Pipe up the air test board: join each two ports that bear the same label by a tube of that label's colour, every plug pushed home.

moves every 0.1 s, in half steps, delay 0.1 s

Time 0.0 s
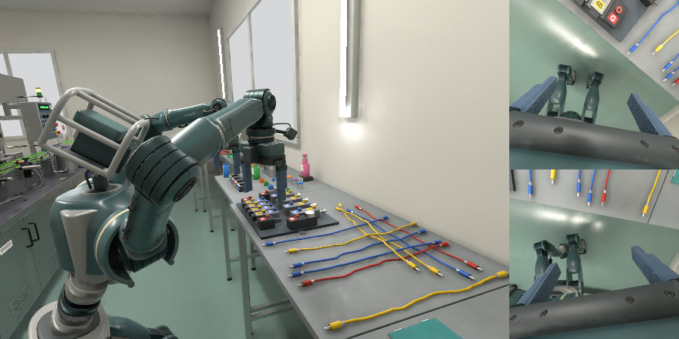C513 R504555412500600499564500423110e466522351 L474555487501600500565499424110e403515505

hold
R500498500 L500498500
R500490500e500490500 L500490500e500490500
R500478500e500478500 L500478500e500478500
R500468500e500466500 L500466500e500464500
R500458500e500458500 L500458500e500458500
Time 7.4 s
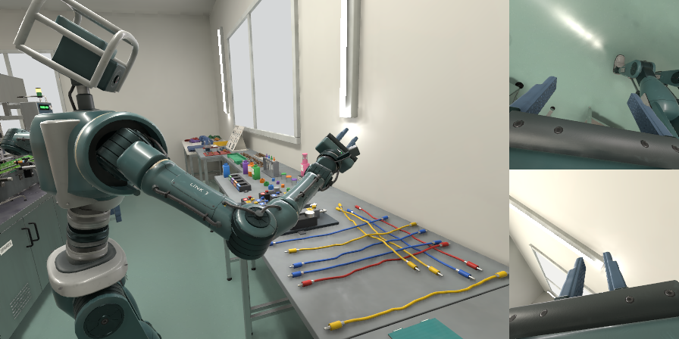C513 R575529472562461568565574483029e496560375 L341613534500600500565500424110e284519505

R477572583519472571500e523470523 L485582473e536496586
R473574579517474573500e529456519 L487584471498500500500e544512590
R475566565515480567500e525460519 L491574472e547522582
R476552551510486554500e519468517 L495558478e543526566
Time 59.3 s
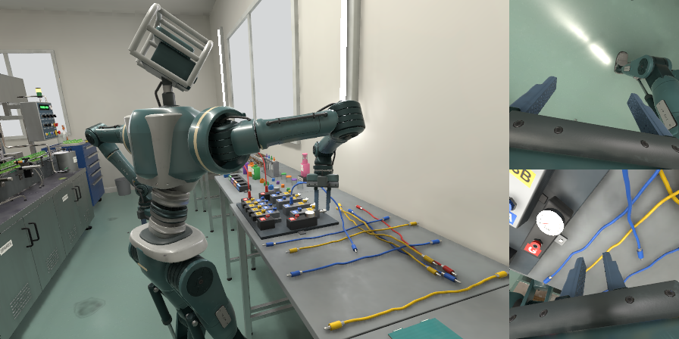C513 R560597485493596474597500474027e559513430 L372639549500600500573500432110e331521551

R588522408448466508500
R567532429460474504500
R542538450472482501500
R519526475
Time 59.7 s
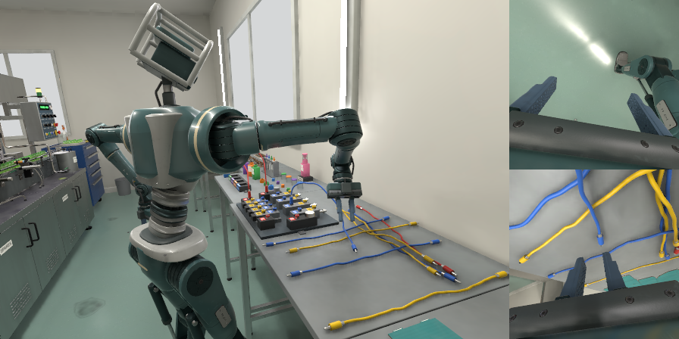C513 R576602468496583444600501494027e559518436 L372639549500600500573500432110e332521551

R506510490494496498500
hold
hold
R500514496496502500500
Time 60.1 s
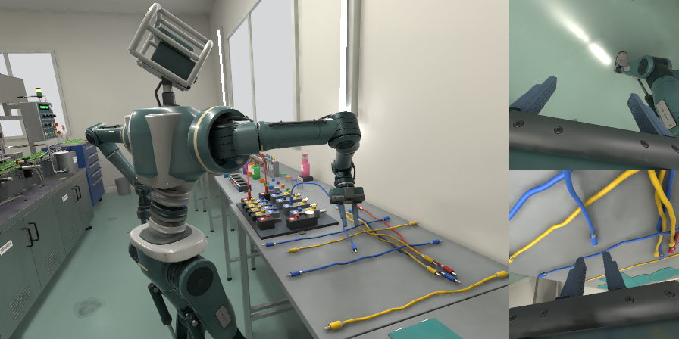C513 R577604466498580440600500497027e559520438 L372639549500600500573500432110e332521551

R502528490490504500500
R503542482484506501500
R503546478482506501500
R501550474484506501500
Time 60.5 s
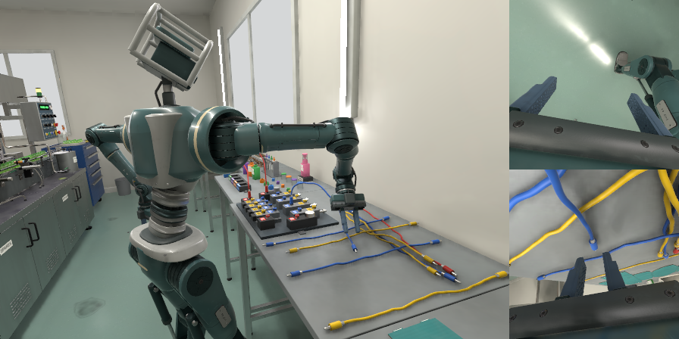C513 R577610463496575434600500493027e559524441 L372639549500600500573500432110e332521551

R501548472488504500500
R501536476494502500500e496532494
R501524482e499526486
R500512490
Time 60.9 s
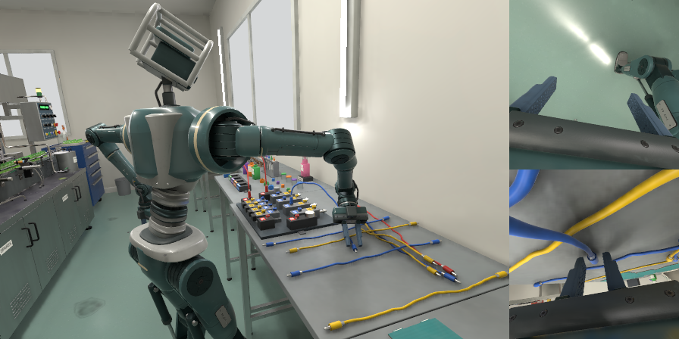C513 R578619458494570429600500491027e558532444 L372639549500600500573500432110e332521551

hold
hold
hold
R500502498500500500473
hold
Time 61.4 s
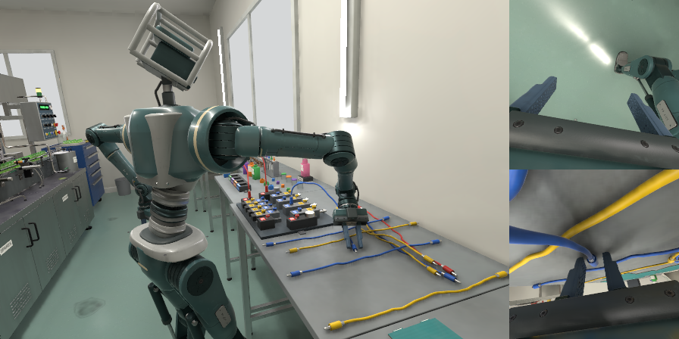C513 R578619458494570429600500491027e558533443 L372639549500600500573500432110e332521551

hold
hold
hold
hold
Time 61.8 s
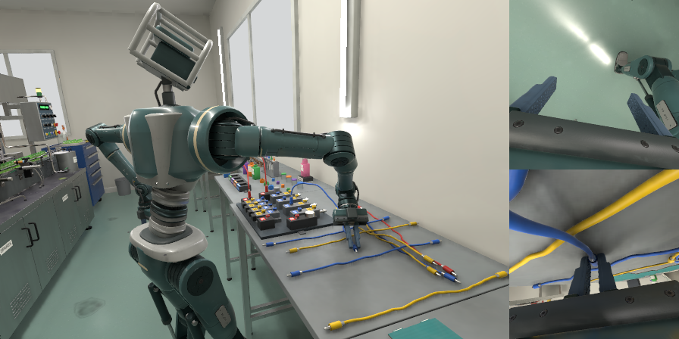C513 R578619458494570429600500491012e558533443 L372639549500600500573500432110e332521551

hold
hold
R494472506510502498500
R485440519522504497500
R462426550538508496500
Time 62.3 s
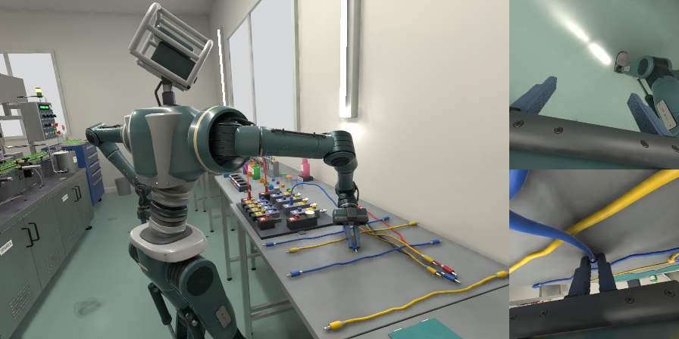C513 R577618458494572430600500491012e558532441 L372639549500600500573500432110e332521551

R435434577550512494500
R420446595554516492500e500464446
R414454601554520490500e497472466
R412460604550522490500
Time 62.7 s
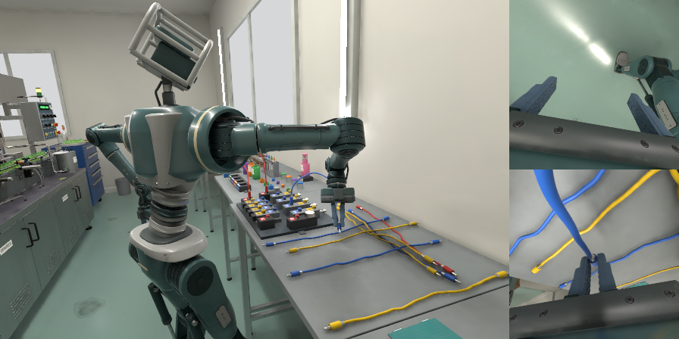C513 R566604472494591458599499483012e559522428 L372639549500600500573500432110e332521551

R412462604549524488500
R412462604547524486500
R412464604545526484500e503488526
R412464604543530484500e502484550
